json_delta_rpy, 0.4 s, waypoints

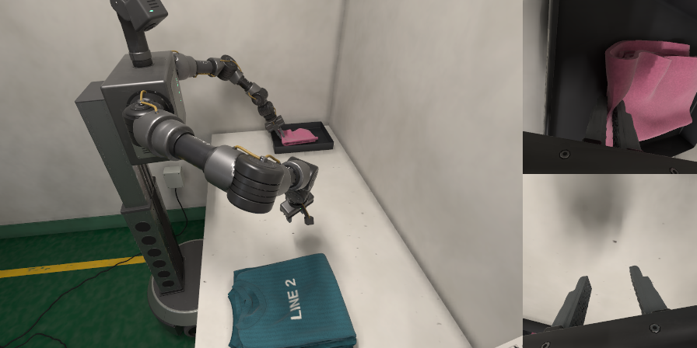R 492 -316 143, 10 33 -94, -91 -34 -22, 49. L 642 426 41, 45 -4 -89, 89 -9 46, 9. Base. Camera 249 -970 875, 14 78 -61, 98 -20 -3

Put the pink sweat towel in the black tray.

{"right": {"position": {"x": 0.1, "y": -0.1, "z": 0.0}, "rotation": {"roll": 0.0, "pitch": 0.0, "yaw": 0.1}}, "left": {"position": {"x": 0.3, "y": -0.3, "z": 2.0}, "rotation": {"roll": 0.1, "pitch": 0.9, "yaw": 0.0}, "grip": 0.27}}
